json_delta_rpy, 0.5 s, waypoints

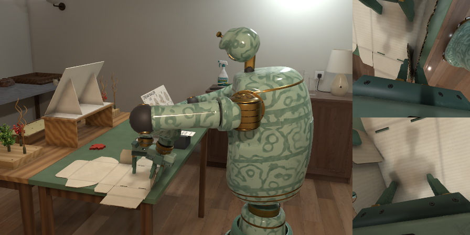R 523 -20 16, -1 20 -98, 100 3 0, 80. L 437 83 50, 29 2 -96, -96 -4 -29, 17. Base. Camera 2 1325 646, 26 -93 -25, -96 -27 2

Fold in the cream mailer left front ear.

{"right": {"position": {"x": -0.3, "y": -0.6, "z": -8.4}, "rotation": {"roll": -0.1, "pitch": 0.0, "yaw": 0.0}}, "left": {"position": {"x": 7.9, "y": 6.2, "z": 5.4}, "rotation": {"roll": -0.1, "pitch": 0.2, "yaw": -0.2}, "grip": 0.62}, "base": {"forward": -0.2, "left": 0.1, "turn_left": 0.0}}
